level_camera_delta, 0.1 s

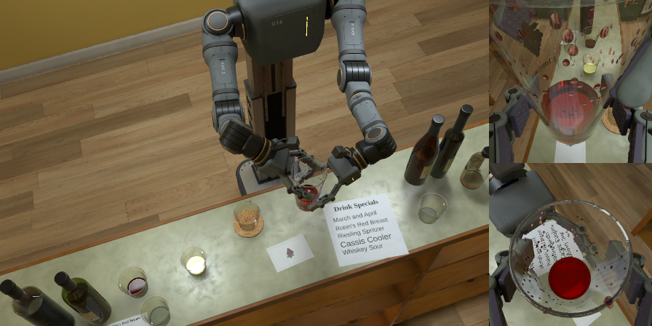R 88 1048 630, 77 61 -18, -23 0 -97, 81. L 72 1111 629, -84 35 -41, -44 0 90, 70. Camera 2504, -6 83 55, 100 8 0

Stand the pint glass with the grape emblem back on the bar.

R500499501500500500489 L500499501500500500536
